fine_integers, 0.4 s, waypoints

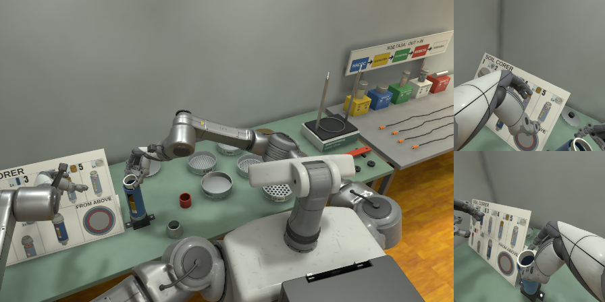R 510 356 969, -25 56 -79, 91 40 0, 24, tips 14 21 134, 16 76 135, 7 48 68, -11 47 60. L 467 511 1032, 57 -48 -67, -64 -77 0, 62, tips 12 -12 134, 25 -90 136, 7 -90 135, -11 -43 71. Base. Camera -304 260 1711, 75 -20 -63, -26 -97 1
50992,35636,96938,-13890,-21351,-4794,2450,1382,2148,13377,1600,7602,13528,729,4834,6792,-1063,4699,6021,46731,51069,103202,24810,-9017,10992,6185,1226,-1190,13381,2535,-8975,13555,683,-9016,13543,-1093,-4343,7098,0,0,0

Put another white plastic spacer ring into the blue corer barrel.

50802,36003,96463,-13748,-21075,-4944,903,1183,3554,13078,1747,6168,13212,730,4812,6768,-1062,4707,6024,46732,51066,103200,24806,-9015,10993,6208,1210,-1190,13376,2536,-8955,13555,686,-9002,13542,-1096,-4398,7097,-1,1,3
